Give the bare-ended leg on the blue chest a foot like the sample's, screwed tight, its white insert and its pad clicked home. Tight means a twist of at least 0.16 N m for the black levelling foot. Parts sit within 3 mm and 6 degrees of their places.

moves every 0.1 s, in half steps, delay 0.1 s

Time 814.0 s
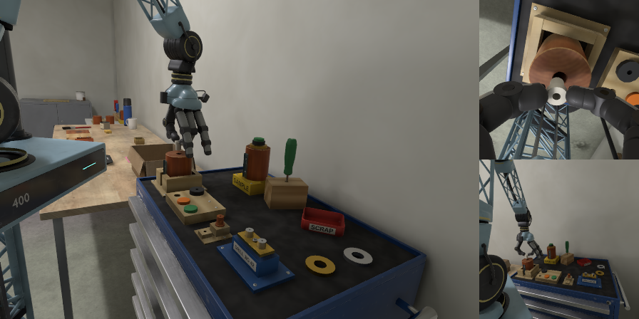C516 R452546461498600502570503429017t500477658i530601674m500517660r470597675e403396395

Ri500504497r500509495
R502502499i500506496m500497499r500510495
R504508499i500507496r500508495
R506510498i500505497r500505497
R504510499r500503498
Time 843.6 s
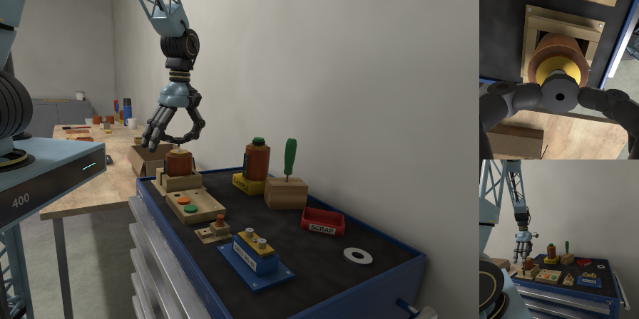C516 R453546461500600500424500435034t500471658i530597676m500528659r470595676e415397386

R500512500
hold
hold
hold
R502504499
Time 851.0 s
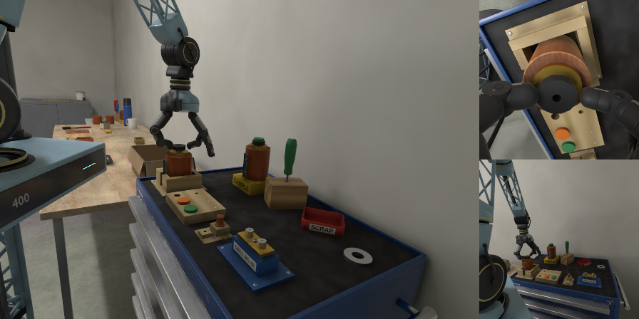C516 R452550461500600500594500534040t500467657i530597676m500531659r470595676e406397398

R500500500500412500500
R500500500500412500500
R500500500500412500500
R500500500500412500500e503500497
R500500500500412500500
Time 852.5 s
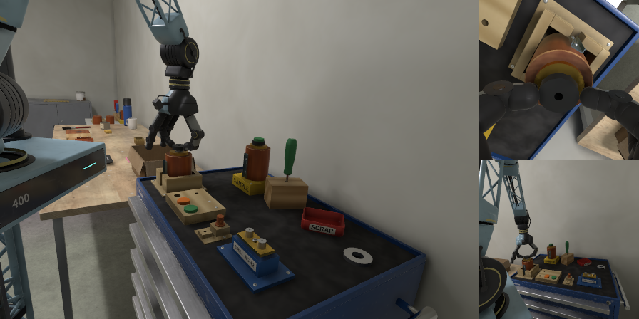C516 R452550461500600500406500535040t500468657i530597676m500531659r470595676e413398391

R500500500500416500500
R499500498500430500500
R499500498500448500500
R500500500500472500500
R500500500
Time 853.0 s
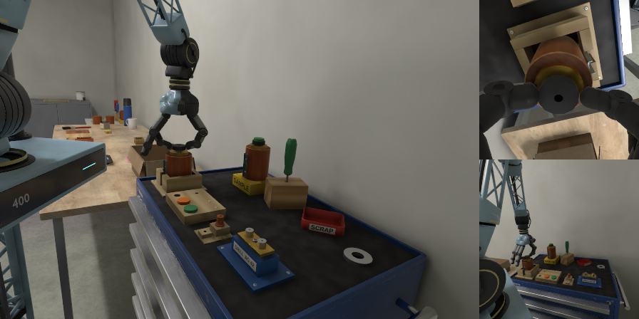C516 R452551460500600500404500472039t500468657i530597676m500531659r470595676e417398389

hold
hold
Rt500499500i500528481m500499501r500530480
R500498500500502500500m500496501
R498498501500506500500
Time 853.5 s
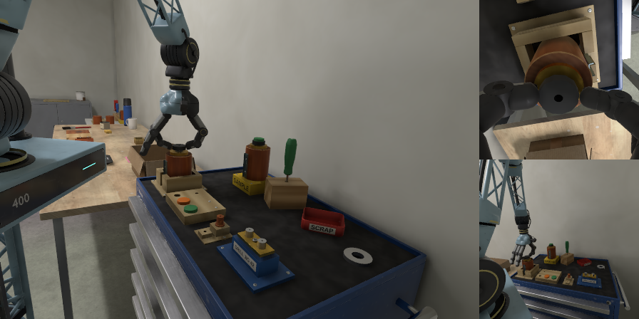C516 R452550461500600500404500472039t500468657i530617664m500530660r470616664e416398389

R498500501500512500500m500495500
R498502501500526500500m500495500
R500500500500542500500t500502500m500498499
R500500500500564500500t500505499i500498502m500495498r500496504
R499500503500582500500t500508498i500493506m500491496r500493506
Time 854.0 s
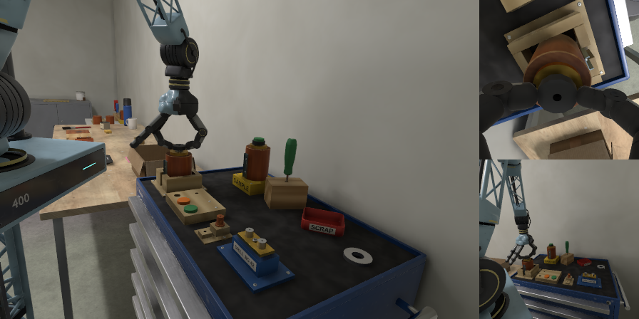C516 R452551461500600500400500503036t500468658i530625657m500527660r470624657e415398390

R499500503500590500500t500508497i500491508m500489495
R500500500500590500500t500508497i500491507m500488495r500492506
R500500500500590500500i500492506r500492506
R501500502500588500500i500493505r500492506
R501500502500588500500i500497502r500492505
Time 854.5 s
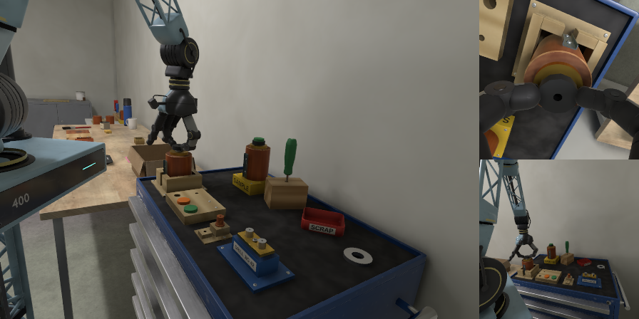C516 R452551461500600500441500581034t500469658i530608670m500526659r470611668e411397393

R501500502500586500500r500492505
R501500502500586500500i500501499r500492505
R500500500500588500500r500492505
R500500500500588500500
R502500499498586501500
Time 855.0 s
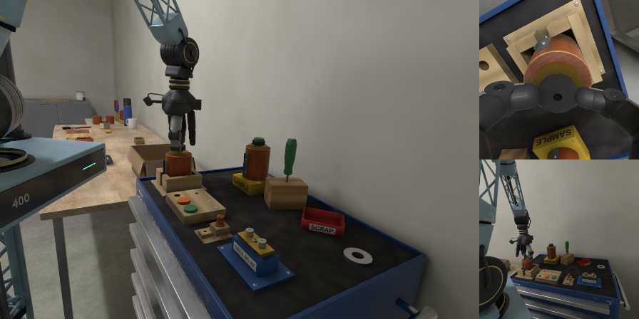C516 R452551461500600501510499599034t500469658i530603673m500526660r470601674e408397395

R502500499498586501500
R502500499500588500500
R502500499500588500500
R502500499500586500500
R500500500500586500500
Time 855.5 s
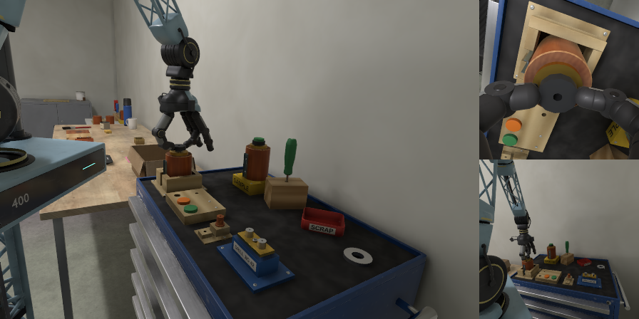C516 R452551461500600500583500555034t500469658i530603673m500526659r470600675e406397397

R500500500500588500500
R502502499500588500500
R500502500500586500500
R499500498500586500500
R499500498498588501500
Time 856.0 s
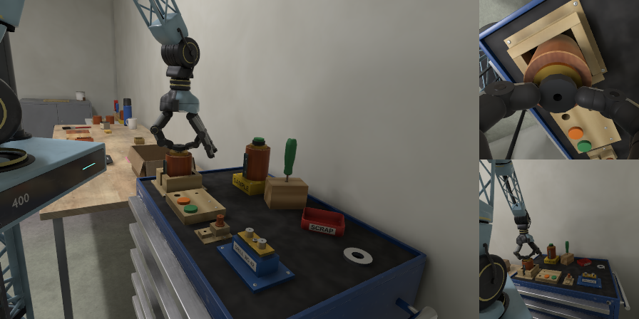C516 R453551461500600500598500478034t500469658i530603673m500526659r470600675e404397399

R499502498498588501500
R499502498500586500500
R499500498500586500500
R499500498500588500500
R500502500500588500500t500508497i500505497m500489496r500499500
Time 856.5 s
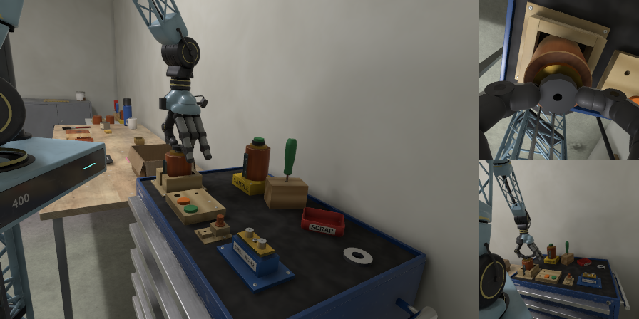C516 R452551461500600500551500414034t500469658i530603673m500526659r470600675e402397401

R498500501500588500500
R498500501500586500500
R497502499500586500500r500497501
R497502499500588500500
R498502501500584500500
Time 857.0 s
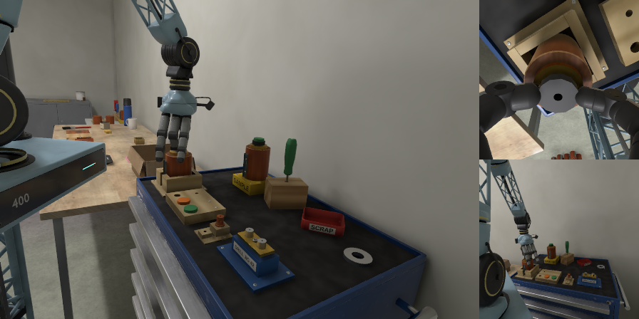C516 R452551461500600500481500402034t500470658i530608671m500526660r470597676e400397402

R498502501500572500500r500498501
R498502501500556500500
R498502501500530500500
hold
hold
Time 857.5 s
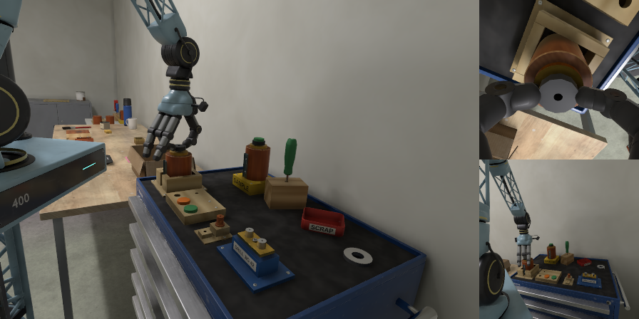C516 R452551461500600500443500418034t500470658i530608671m500526660r470595676e399397403

Rt500505498m500492498
Rt500502499m500497499
R500500500500494500500t500499500m500500501
R499500498500488500500m500501500
R499500498500476500500t500499500m500501500
R500500500500458500500t500499500
R500500500500436500500t500496500m500504500
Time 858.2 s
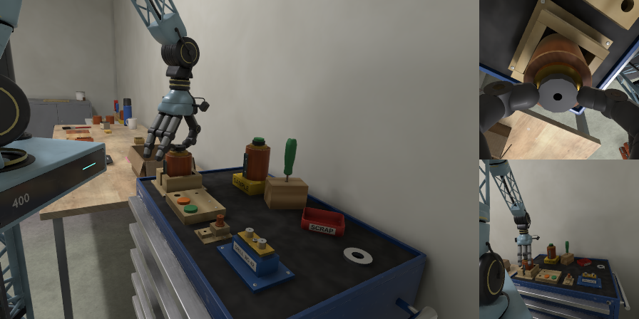C516 R452551461500600500455500411037t500468658i530608671m500528660r470595676e400397403

R500500500500422500500
R502500499500416500500t500496500m500504500
R502500499500414500500m500501500
R500500500502414499500t500501500i500506496r500510495
R500500500502414499500i500507495r500517491
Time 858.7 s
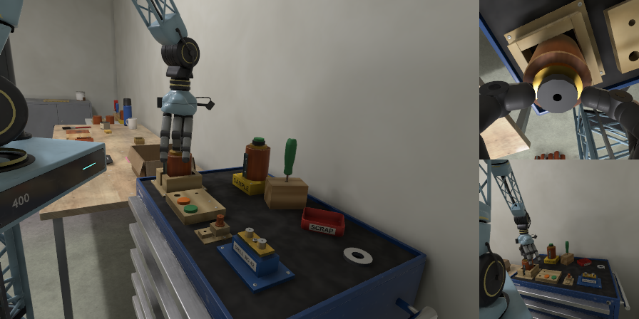C516 R452551461500600499526500403045t500464658i530608670m500532660r470595676e402397401

R500500500500414500500r500520488
R501500502500416500500i500511491r500516489
R501500502500416500500r500513490
R500498500500414500500i500509492
R500500500500412500500i500508493r500506495e504500499
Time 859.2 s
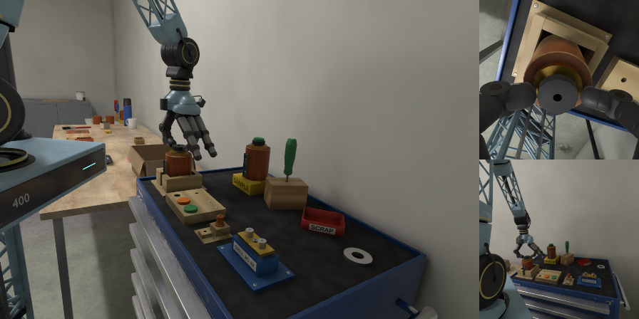C516 R452551461500600500587500451043t500465658i530617663m500532660r470619661e404397399

R500500500500412500500i500508493
R498500501500412500500i500503497r500502498
R500500500500410500500i500504496
R500500500500410500500r500501499
R498500501498412501500i500503497
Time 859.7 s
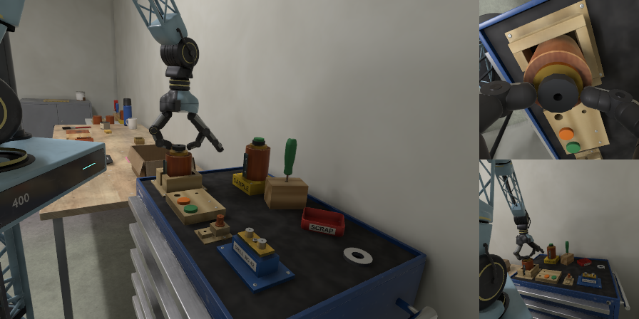C516 R452551461501600500595499531043t500465658i530620661m500532660r470624658e405397398

R498500501498412501500
R500500500501412502500
R500500500501412502500i500503497
R497500499500410500500i500503497
R497500499500410500500i500506495
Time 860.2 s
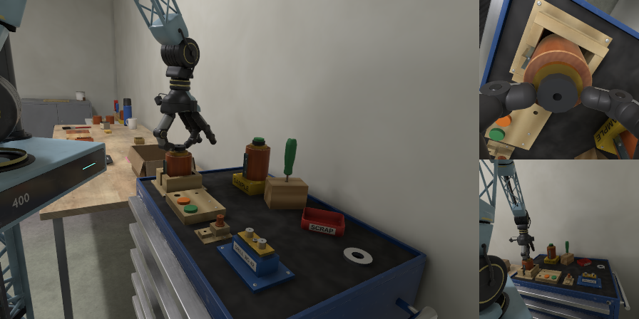C516 R452551461500600500543500590043t500465658i530618663m500532660r470624657e408397396

R499498498500412500500i500507494
R499498498500412500500
R499500498500412500500
R499500498500410500500
R500500500500410500500
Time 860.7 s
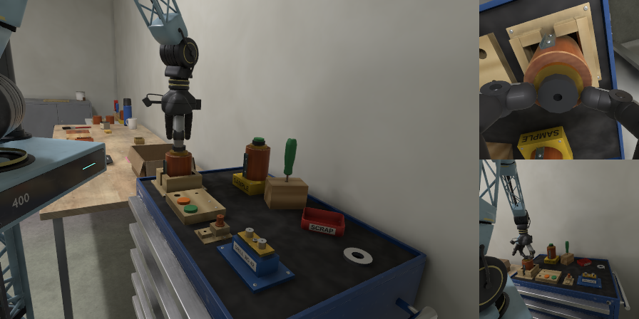C516 R452551461500600500462500593043t500465658i530624657m500532660r470624657e410397394

R500500500500412500500
R499500498500412500500
R499500498500412500500
R499500498500412500500e509502494
R499500498500412500500
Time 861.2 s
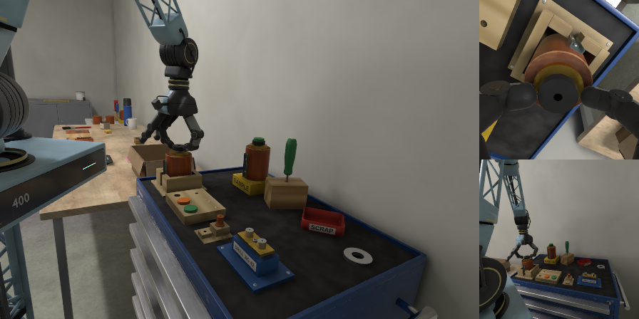C516 R452551461500600500406500535043t500465658i530625657m500532660r470624657e413397391

R500500500500410500500
R501500497500410500500
R502500499500416500500
R502500499500430500500
R500498500500450500500
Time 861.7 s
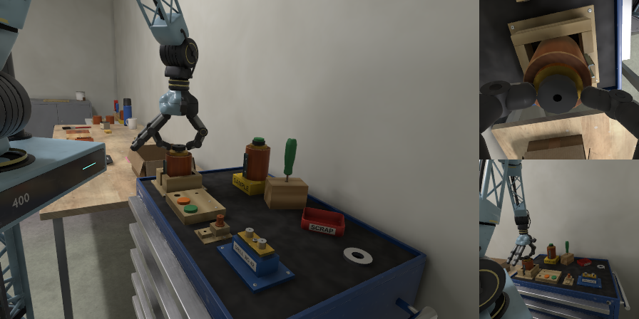C516 R452551461500600500410500457043t500465658i530625657m500532660r470624657e417398388

R500500500500476500500
hold
R500500500
hold
Rt500504500m500497500
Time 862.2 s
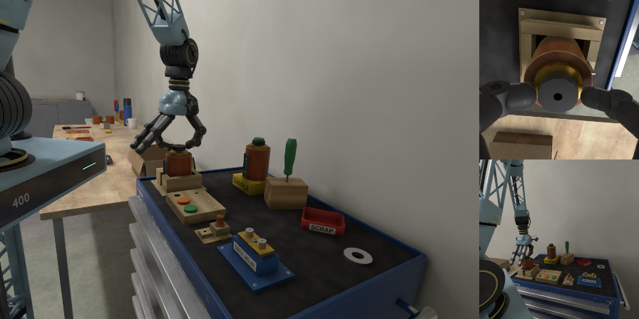C516 R452551461500600500418500443043t500465658i530625657m500532660r470624657e418398388

Rt500506500m500495500
R499500498500504500500t500503500m500495500
R499500498500506500500t500501500m500499500
R497500499500514500500t500502499i500499501m500496498r500499501
R498500501500530500500t500506498i500495504m500492496r500494505
R498502501500550500500t500508497i500491507m500488495r500493506
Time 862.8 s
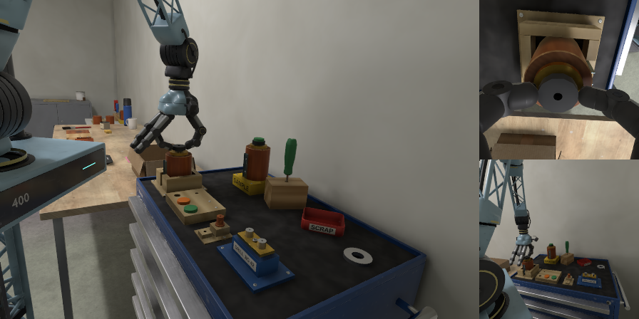C516 R452551461500600500413500450038t500467658i530624657m500529660r470624658e417398388

R498500501500570500500i500492507m500490496r500492506
R498500501500584500500t500508497i500492506m500490497r500492506
R500500500500590500500i500492506r500492506
R500500500500590500500i500492506r500492505
R498500501500590500500i500492505r500492505
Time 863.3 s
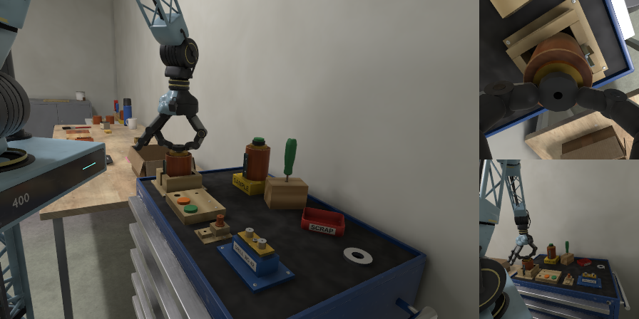C516 R452551461500600500402500518035t500469657i530612667m500527659r470612667e414397391

R498500501500590500500r500492505
R498500501500588500500i500497501r500492505
R498500501500588500500i500496502r500492505
R498500501500590500500i500494503r500492504
R500502500500590500500i500493504
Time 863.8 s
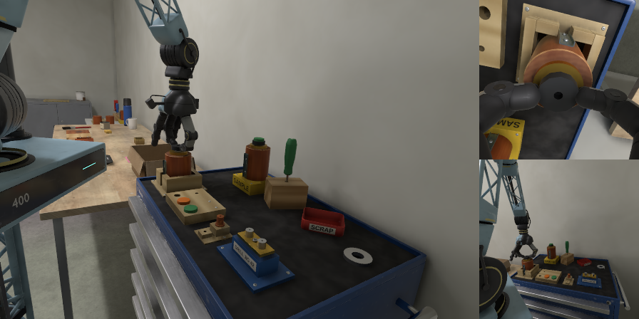C516 R452551461500600500454500589034t500469657i530603673m500527659r470599675e410397394

R501502502500590500500
R501502502500590500500i500496502r500498501
R500502500500590500500
R500502500500590500500
R500502500498588501500
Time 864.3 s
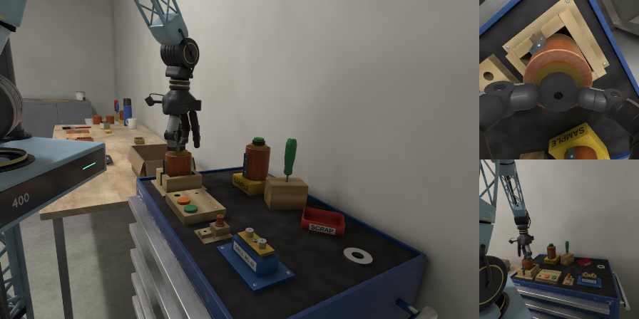C516 R452551461500600501535499594034t500469657i530597676m500527659r470595676e408397396

R501502502498588501500
R501502502500588500500
R498502501500588500500
R500502500500586500500
R500502500500586500500
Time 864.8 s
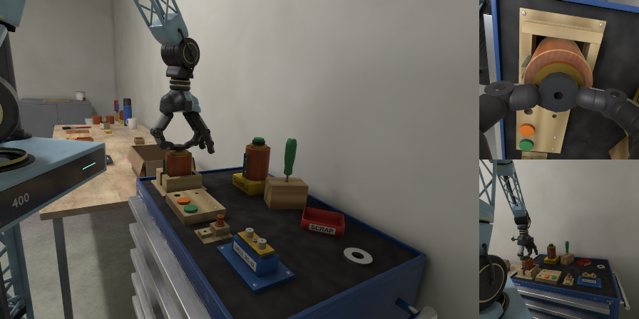C516 R452551461500600500589500546034t500469657i530596676m500527659r470595676e405397398

R500502500500586500500
R500502500498586501500
R500502500498586501500
R500502500500586500500
R500502500500586500500
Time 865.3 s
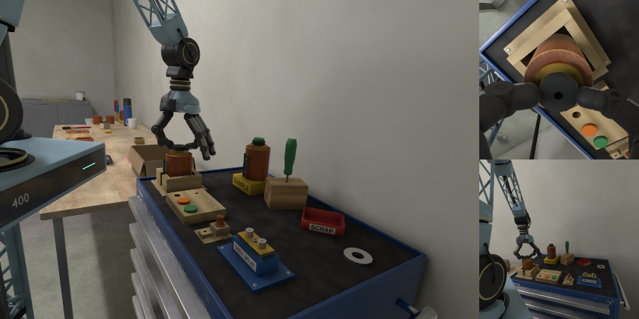C516 R452551461500600500595500469034t500469657i530596676m500527659r470595676e403397400

R500502500500586500500
R500502500500586500500
R500502500500586500500
R500502500500586500500
R500502500500586500500
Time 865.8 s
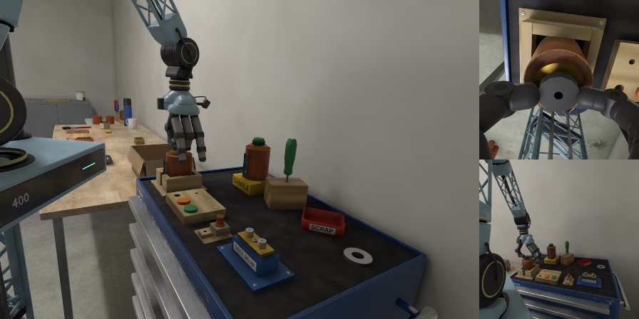C516 R452551461500600500544500410035t500469657i530596676m500527659r470595676e401396402

R500502500500586500500
R500502500500586500500
R500500500500586500500
R500500500500580500500
R502502499500568500500
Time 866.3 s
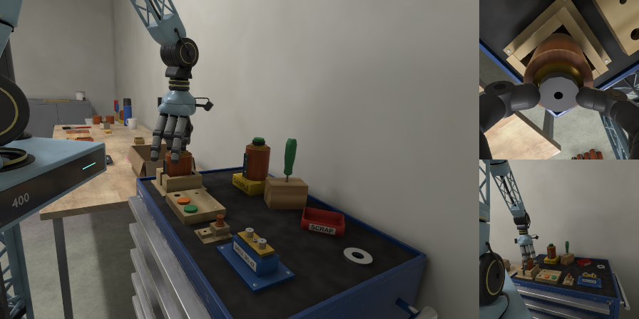C516 R452551461500600500467500406035t500469657i530596676m500527659r470595676e399397403

R502500499500550500500
R499500498500526500500
hold
hold
Rt500507498i500499500m500492497
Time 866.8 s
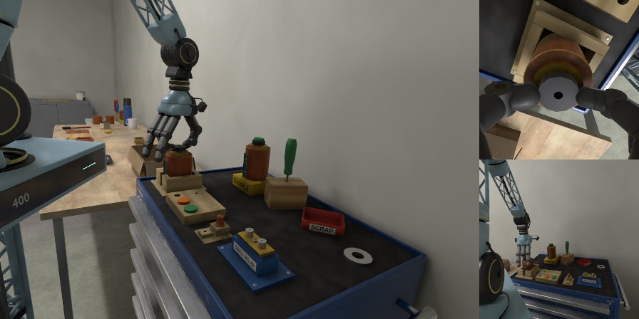C516 R452551461500600499441500420035t500469658i530596676m500527659r470595676e399397404

Rt500503499m500496499
R501500497500496500500t500499500i500501500m500500501
R501500497500490500500i500501500m500501500
R501500497502474499500t500499500
R501500497500458500500t500499500m500501500
R504500499500438500500t500498500m500502500
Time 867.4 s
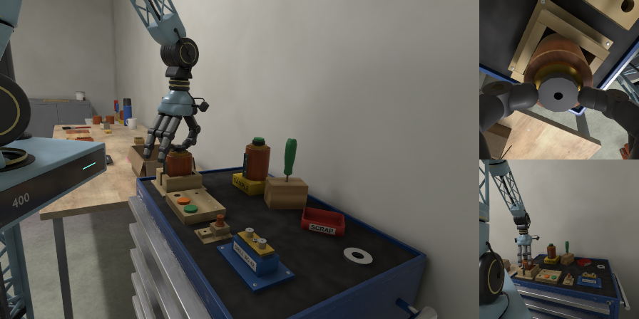C516 R452551460500600499461500408039t500466658i530597676m500529660r470595676e399397403

R502500499501422502500t500497499m500503499
R502500499501414502500
R500500500500414500500i500503498r500504498
R501500502500414500500t500501500i500515491m500501500r500516491
R500500500500414500500t500501501i500517490m500501501r500517491
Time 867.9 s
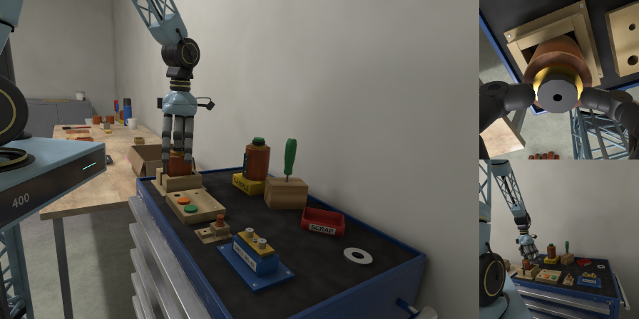C516 R453551461500600499538500407044t500464657i530604672m500532659r470603672e402397402

R500500500500414500500i500518488r500516490
R500500500500414500500i500515489r500515489
R501500502501414502500i500511491r500511491
R501500502501414502500i500507494r500509492
R500500500500414500500r500505496
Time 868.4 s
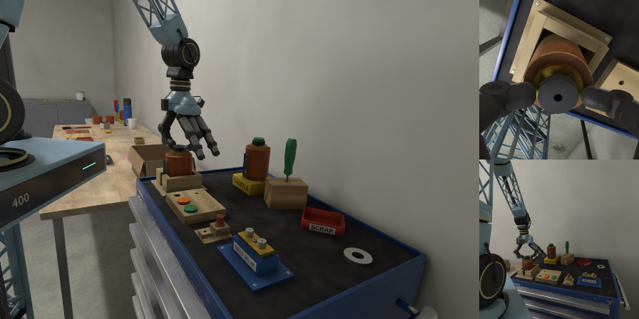C516 R453551461500600500593500463044t500465658i530623658m500533660r470622659e404397400

R498498501500414500500i500502498
R498498501500414500500i500501499
R500500500500414500500e501500497
R500500500501414502500
R498500501501414502500
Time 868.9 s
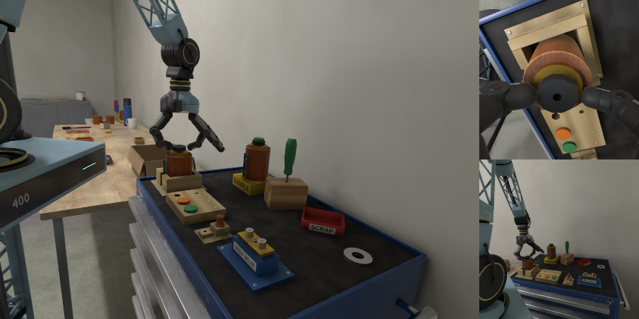C516 R452551461500600500594500533044t500465658i530624657m500533660r470625657e405397399

R500500500500416500500
R499500498500414500500
R498500501500414500500
R498500501500414500500
R499500498500414500500
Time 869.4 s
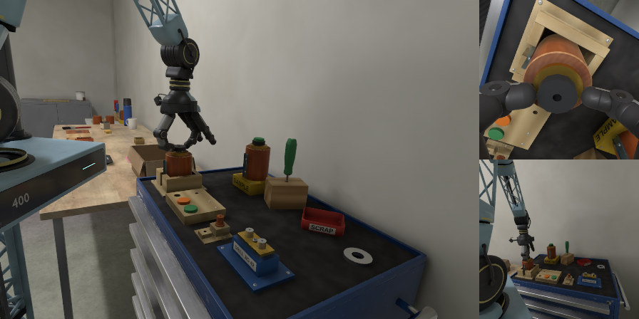C516 R452551461500600500535500594044t500465658i530624657m500533660r470624657e407397397

R499500498500414500500
R499500498501414502500t500501500
R500500500501412502500
R500500500500410500500
R499498498500410500500
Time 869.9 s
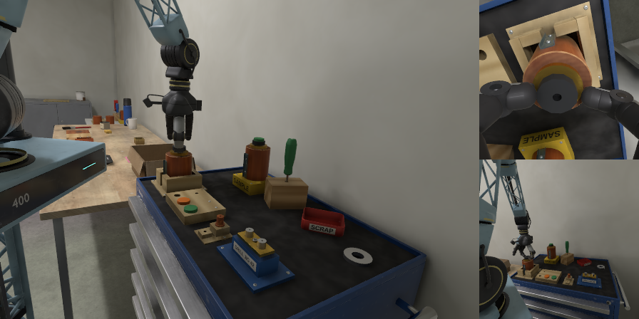C516 R452551461500600500463500593044t500465658i530624657m500533660r470624657e410397395

R497498499500412500500
R499500498500412500500
R499500498500410500500
R499500498500410500500
R499500498500410500500
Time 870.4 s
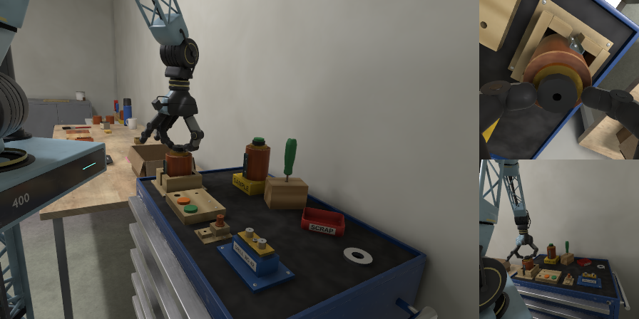C516 R452551460500600500404500527044t500466658i530624657m500533660r470624657e413397392

R500500500500410500500
R502500499500410500500e512502491
R502500499500412500500
R500500500500424500500
R502500499500438500500
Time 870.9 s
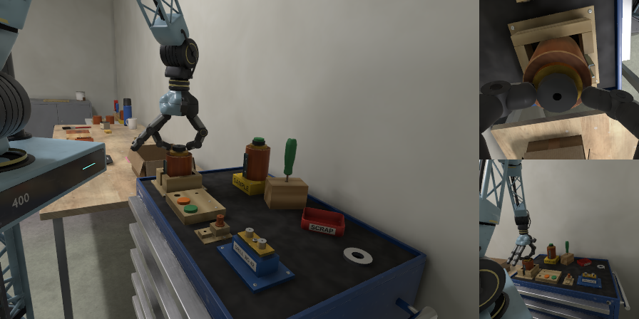C516 R452551460500600500409500458044t500466658i530624657m500533660r470624657e417398389

R500500500500462500500
hold
hold
hold
R499500498t500502500m500499500
R499500498501502502500t500506500m500495500
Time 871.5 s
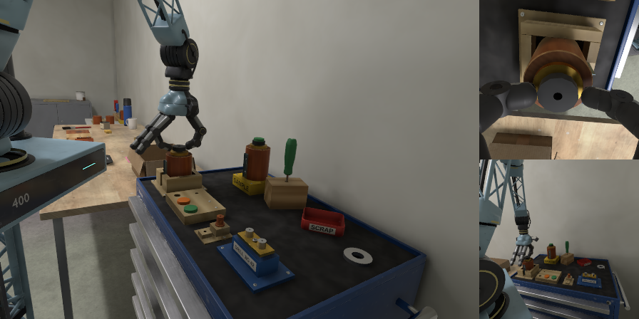C516 R452551460500600500418500443043t500466658i530624657m500532660r470624657e418398388

R499500498501506502500t500503500
R500500500500512500500t500501500m500495500
R499500498499526498500t500501499m500498499
R499500498500542500500t500504498i500496503m500495497r500498502
R499500498500564500500t500508497i500493505m500491496r500494505
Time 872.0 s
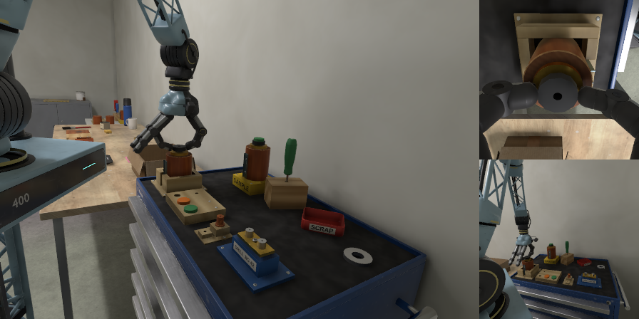C516 R452551460500600500409500460038t500467658i530624657m500528660r470624658e417398389

R498500501500582500500t500508497i500492506m500490496r500491508
R498500501500588500500t500508497i500492506m500489496r500491507
R500498500500590500500i500493505r500492506
R500498500500590500500i500492505r500492506
R498500501500590500500i500492505r500492505
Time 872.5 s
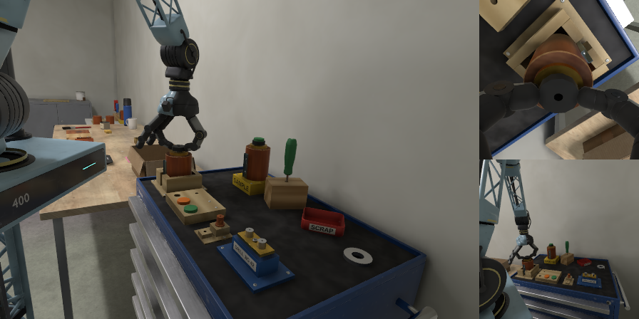C516 R452551461500600500407500537035t500469657i530612666m500528659r470612667e413397392

R498500501500590500500i500493504r500493505
R500498500500590500500
R501498502500588500500i500495503r500496502
R501500502500588500500i500496503r500501499
R501500502500590500500
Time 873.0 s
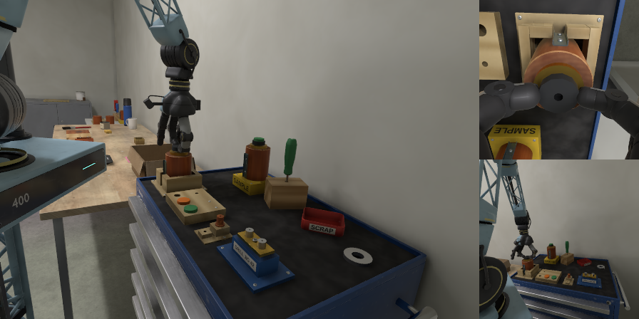C516 R452551461500600500472499596035t500469657i530603671m500528659r470605672e410397395

R500498500500590500500i500496503r500498501
R500500500500590500500i500494503
R500500500498590501500i500494503
R501500502498590501500i500494503r500497502
R501500502499590498500
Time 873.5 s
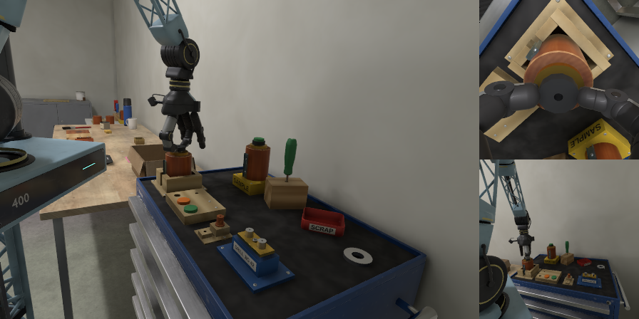C516 R452551461500600500545500589035t500469657i530597675m500527659r470602673e408397397

R502498499499588498500
R502500499500586500500r500500499
R502500499500586500500
R500500500500586500500
R500500500500586500500r500496502
